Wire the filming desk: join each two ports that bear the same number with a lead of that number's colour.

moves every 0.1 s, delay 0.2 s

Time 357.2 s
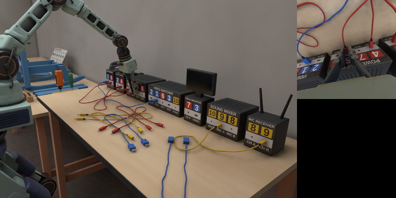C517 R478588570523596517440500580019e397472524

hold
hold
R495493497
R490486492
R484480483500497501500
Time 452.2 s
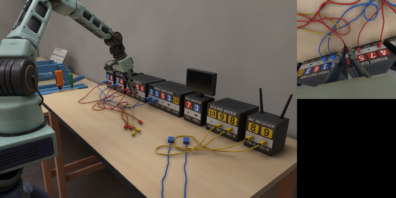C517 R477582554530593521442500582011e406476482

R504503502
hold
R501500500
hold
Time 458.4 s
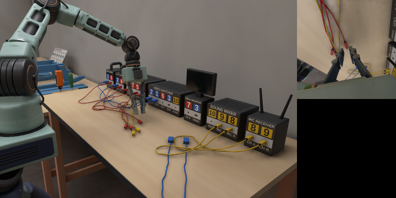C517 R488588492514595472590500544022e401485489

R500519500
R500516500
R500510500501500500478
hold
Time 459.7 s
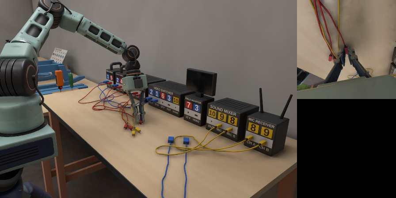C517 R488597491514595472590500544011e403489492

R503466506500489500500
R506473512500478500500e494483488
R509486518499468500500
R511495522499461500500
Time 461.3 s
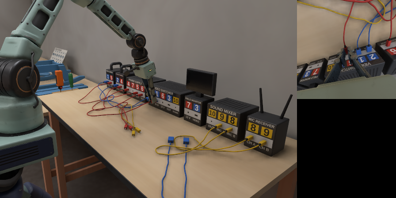C517 R503584521525595519442499581011e426466467

R504502503
hold
hold
R500500500
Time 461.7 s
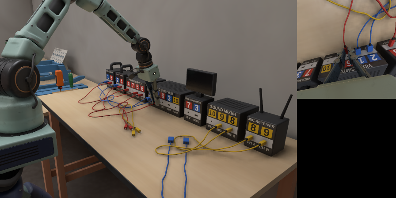C517 R506587524525595519440499580011e430470470

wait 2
R503500501499500500500
R506500502498500500500
R506501502
R506500504
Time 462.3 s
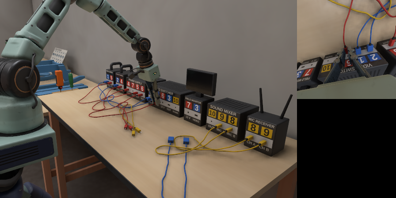C517 R507587524525595519440500580011e430470471

R508500505
R510500507
R513500509
R515500511
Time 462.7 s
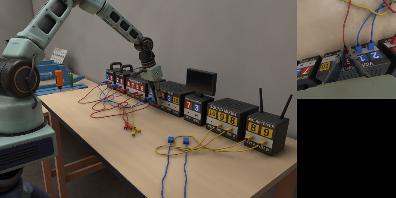C517 R510587525524595517440501580011e432472472

R514500511
R510500508
R505500504e495498500
R499500499
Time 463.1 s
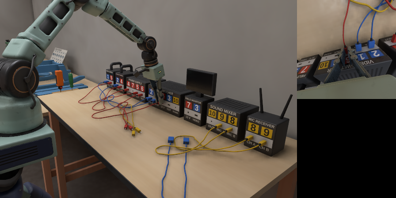C517 R511587526522596516440501580011e434475474

R498500499
hold
hold
hold
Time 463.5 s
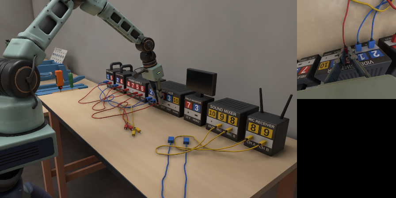C517 R511588526525595518440501580011e432473473

hold
R499499499500500500523
hold
hold
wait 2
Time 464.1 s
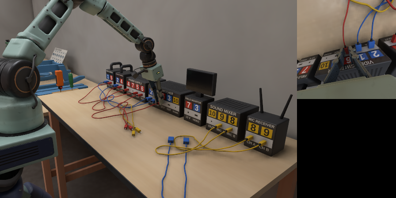C517 R511587526525595518440501580023e431473473

hold
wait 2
R496494497
R491486492500499500500
R488479483500498500500
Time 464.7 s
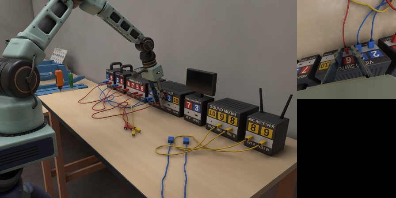C517 R510587526525595518440501580034e431473473

R489479473500495501500
R498486459500490501500
R506494447499486500500
R510498441500483500500
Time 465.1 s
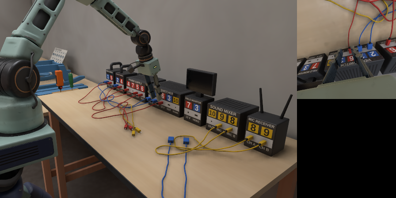C517 R506579517524595520435500576034e428465465

R511499439500482501500
R512500437500482501500
R512500437500481500500
R511500436500481500500e513496470
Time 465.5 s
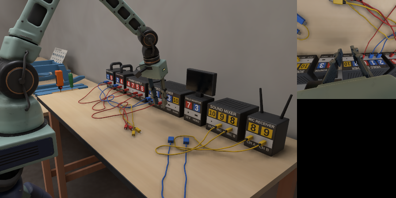C517 R510578491518595525418500558034e434457447

R511499436499481500500
R511500439499482500500
R511501443500483500500
R508509458500487500500
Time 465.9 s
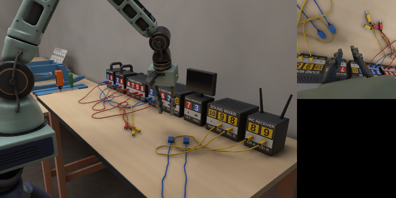C517 R515577463511595529405500533034e440455432

R505516474499492500500
R502520488
R501518497
R500512500
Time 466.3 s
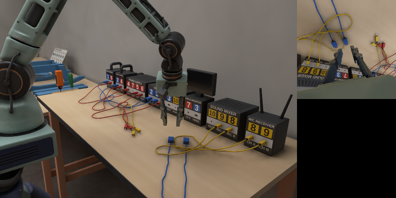C517 R518582447505595531401500516034e447457425

R500505500
hold
hold
hold
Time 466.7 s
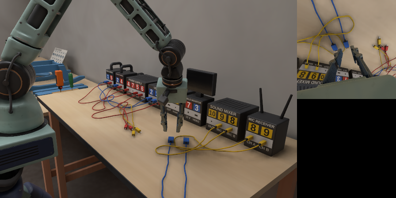C517 R518587447505595530401500517034e450459425

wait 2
R500503502500500500497
R500507504
R500510506
R500512505
R500516503501501500500
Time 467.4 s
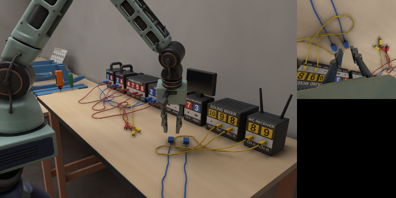C517 R518588447505595530401500517031e451460425

R500519501
R500516500500500500500
R500510500
R500504500
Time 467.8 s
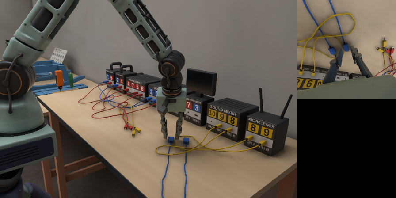C517 R518596449505595531402500517031e455463426

hold
R499500497
R499500494500500500469
R499500494
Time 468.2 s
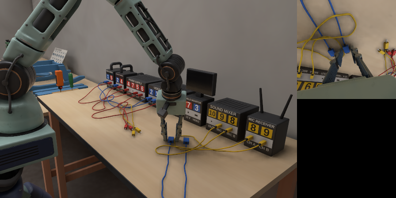C517 R518597449505595531401500517031e457464426

hold
hold
hold
hold
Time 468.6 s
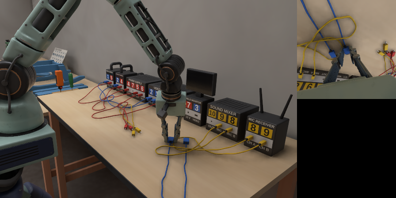C517 R517597447505595531401500517021e457464425

hold
hold
hold
hold
hold
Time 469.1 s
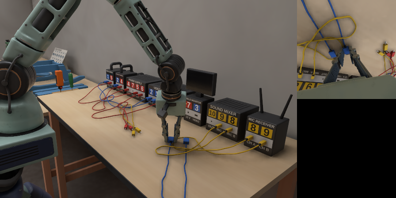C517 R517597447505595531401500516020e457464425

hold
hold
hold
hold
hold
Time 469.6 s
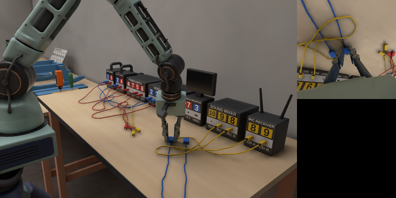C517 R517597447505595531401500517020e457464425

hold
R500491500
R500481501
R499468508500504500500
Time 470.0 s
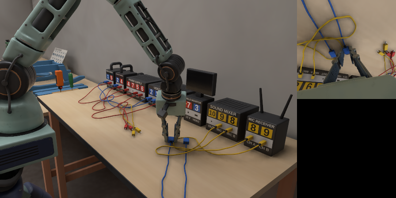C517 R517597447505595531401500516021e457464425

R497462517500507500500
R493467535499512501500
R492478551499518501500
R491489562499521500500e477495531
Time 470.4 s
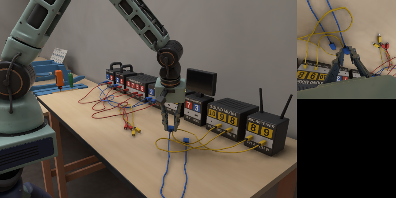C517 R517585451507595531402500521020e448458426

R490496565499522500500
R490499566499522500500
R490499566500522500500
R489500565500522501500
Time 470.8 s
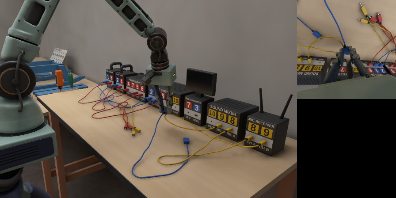C517 R514579472514595526411500545020e438456439

R484502567501520502500
R493510554501516501500
R503513528501509500500
hold
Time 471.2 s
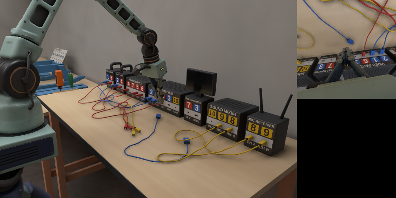C517 R509579503522596518432502574000e431461457

R501501501501500500500
hold
hold
R499500499500494500534
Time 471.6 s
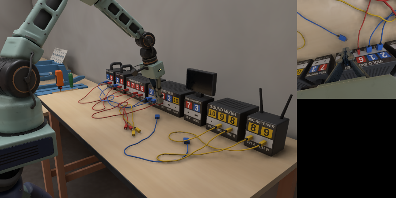C517 R510582510523596517438501579000e431465463

R498501497500487500500
R498503493501476500500
R497504490501466500500
R497503489501461500500
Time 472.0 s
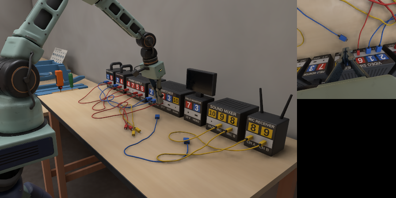C517 R510582510522596518433501574000e433464461

R496503491502463500500
R497504493502471500500
R498505495501482500500
R499505498500491500500
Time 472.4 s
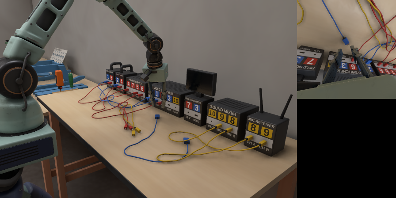C517 R508584506509595529404500527034e444463449

R499505499
R500504499
hold
R500501500
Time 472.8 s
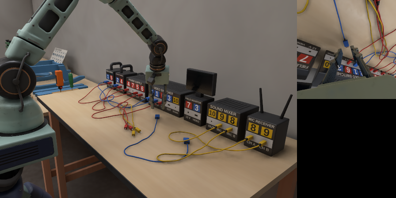C517 R508586505503595531400500510034e448464447

hold
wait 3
R499509500
R499518500500499500500
R500522500
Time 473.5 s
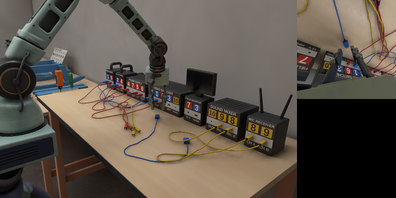C517 R508587504503595531401500510034e448464447

R500521500
R499516500
R500508500500500500466
R500503500
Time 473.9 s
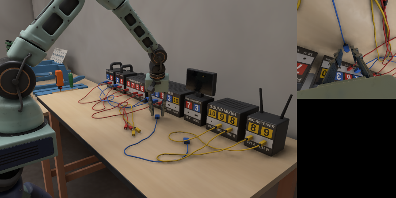C517 R507595504503595531400500509034e452468448

hold
hold
hold
hold
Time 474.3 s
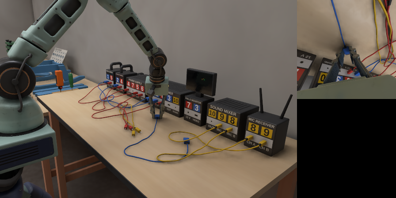C517 R507597504503595531400500509020e453469449

hold
hold
R500491499
R500480500500501500500
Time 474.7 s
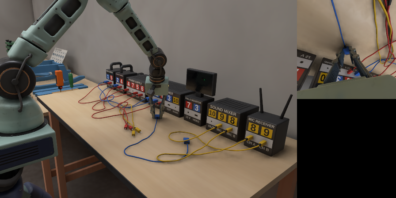C517 R507597505503595531400500509020e453469449

R500470501500505500500
R500466503500512500500
R500473506499524501500
R501486509499534501500e470494521
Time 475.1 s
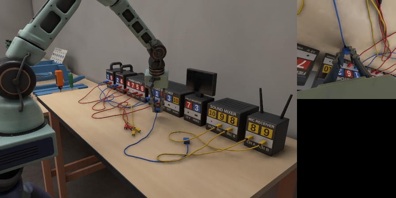C517 R507588505505595531401500515020e449465447

R501496511499539500500
R502499511499539500500
R506505511499530500500
R510511512499520500500
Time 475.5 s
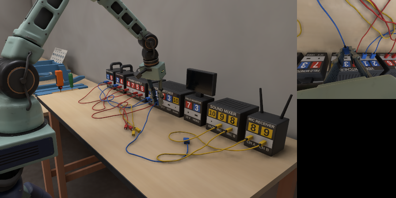C517 R508582508518596524421500562020e437462454

R511513511500510500500
R510511508
R508507505
R505503503
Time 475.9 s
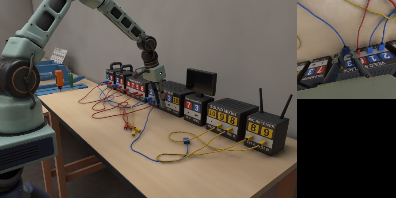C517 R512586513523596517439500580020e433467465

R502500502
hold
hold
hold
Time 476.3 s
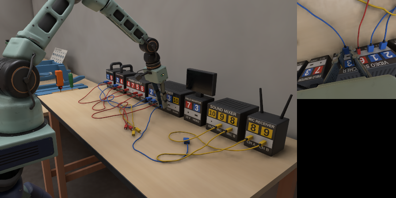C517 R514588514523596518439500579020e436469467

hold
R502501501500501500500
R505501503
R506501504
R507500504
R508500506
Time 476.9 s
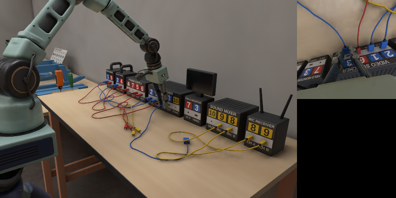C517 R515588515523596517440500580020e436470467

R509501507
R512501510
R515501512
R514501511
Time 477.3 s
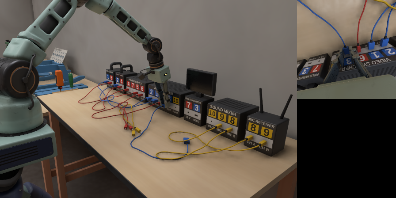C517 R517588517522596516440500580020e438472469

R510501508
R505501504
R499501500
R498501499
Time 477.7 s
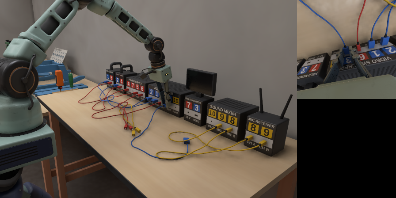C517 R518588517521596516440500580020e439474470

hold
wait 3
R499500499500500501514
hold
hold
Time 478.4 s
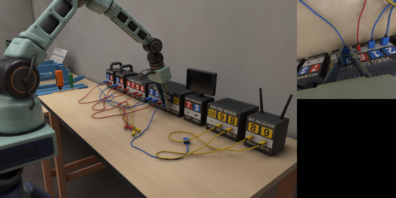C517 R518588517524596518440500580020e438472468

hold
R500500500
hold
hold
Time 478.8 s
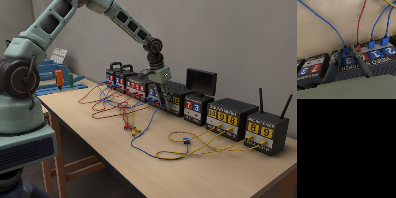C517 R518588517523596518440499580034e438472468

hold
R496493497
R491486492
R489480483500498500500
R491478474500494500500
R501485462500489500500
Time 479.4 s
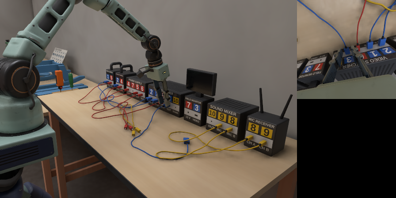C517 R515584515523596518440499580034e436469466

R510494453500484500500
R517499446500480500500
R518499443500479500500e520493465
R517499443500479500500
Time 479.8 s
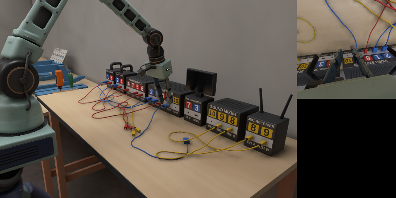C517 R516579497520596522425500567034e437461453

R517499444500478500500
R518499442500478500500
R518500442500478500500
R516500445500479500500
